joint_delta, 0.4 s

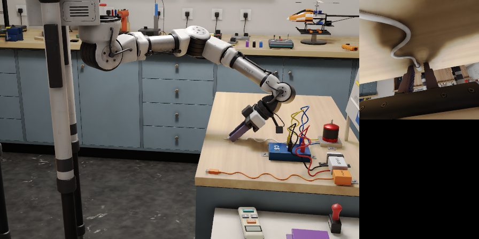R joints -30 93 115 79 -121 -106 -30, 669 -25 16, -68 18 -71, -26 -97 0, 22. Torso joints 671. Camera 235 -1492 582, 16 94 -32, 99 -17 1

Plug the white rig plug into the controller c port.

R501499501499502503500478
